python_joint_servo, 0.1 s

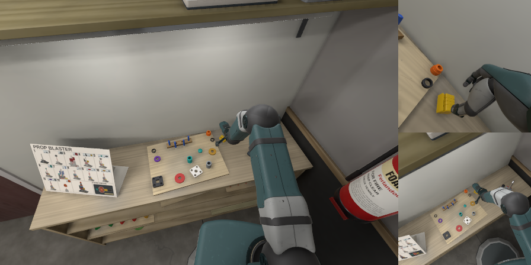R joints -13 67 89 -29 -14, 710 162 80, 32 -8 -95, 87 41 26, 35, tips 15 12 124, 15 81 125, 6 43 74. Torso joints 781. Base. Head 11 51. Camera 15 187 927, 61 12 -78, 19 -98 0
arm.servo_j([-0.234, 1.177, 1.549, -0.514, -0.248])
arm.gripper.move(0.035)
arm.move_thumb(0.015, 0.012, 0.124)
arm.move_index(0.015, 0.081, 0.125)
arm.move_middle(0.006, 0.043, 0.074)
torso.move(0.781)
base.move(0.000, 0.000, 0.000)
head.move(0.189, 0.895)

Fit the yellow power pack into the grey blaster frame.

arm.servo_j([-0.249, 1.203, 1.516, -0.486, -0.536])
arm.gripper.move(0.034)
arm.move_middle(0.006, 0.043, 0.073)
